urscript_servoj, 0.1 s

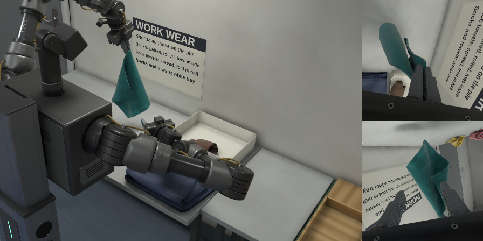R joints 62 52 -91 137 5 -26 64, 450 -53 932, 48 86 -18, -87 49 0, 61. L joints 146 20 -118 104 -68 27 84, 542 172 1135, 38 1 -93, 93 5 38, 3. Torso joints 625. Base. Camera -620 -1004 1847, 67 51 -54, 63 -78 5
servoj([1.0900, 0.9010, -1.5861, 2.3975, 0.0920, -0.4605, 1.1103]) # right
rq_move(113) # right
servoj([2.5405, 0.3498, -2.0625, 1.8103, -1.1902, 0.4648, 1.4576]) # left
rq_move(249) # left
set_torso([0.625])
set_base([0.000, 0.000, 0.0000])

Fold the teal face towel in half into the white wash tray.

servoj([1.0896, 0.9014, -1.5860, 2.3976, 0.0925, -0.4602, 1.1094]) # right
servoj([2.5409, 0.3494, -2.0625, 1.8103, -1.1902, 0.4655, 1.4554]) # left
rq_move(255) # left
set_base([0.000, 0.000, -0.0001])
